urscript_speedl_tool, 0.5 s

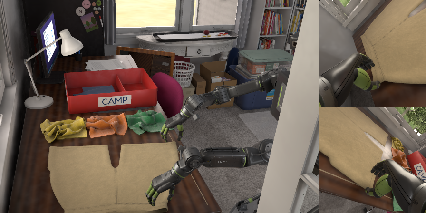R 106 908 1426, 0 100 0, -99 0 -15, 50, tips 15 14 125, 21 79 126, 4 79 125, -12 80 122, -27 82 109. L 46 909 997, 0 100 0, 99 0 14, 50, tips 15 -14 124, 21 -79 125, 4 -79 125, -12 -80 122, -28 -82 109. Base. Camera 956, 2 45 89, 100 -5 0

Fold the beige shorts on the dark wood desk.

speedl(in_tool([0.002, 0.001, 0.056, 0.00, 0.00, 0.00]), a=5) # right
rq_move(121) # right
set_thumb([0.000, 0.000, 0.000]) # right
set_index([0.000, 0.000, 0.000]) # right
set_middle([0.000, 0.000, 0.000]) # right
set_ring([0.000, 0.000, 0.000]) # right
set_little([0.000, 0.000, 0.000]) # right
speedl(in_tool([0.000, -0.002, 0.056, 0.00, 0.00, 0.00]), a=5) # left
rq_move(123) # left
set_thumb([0.000, 0.000, 0.000]) # left
set_index([0.000, 0.000, 0.000]) # left
set_middle([0.000, 0.000, 0.000]) # left
set_ring([0.000, 0.000, 0.000]) # left
set_little([0.000, 0.000, 0.000]) # left
set_base([0.000, 0.000, 0.000])
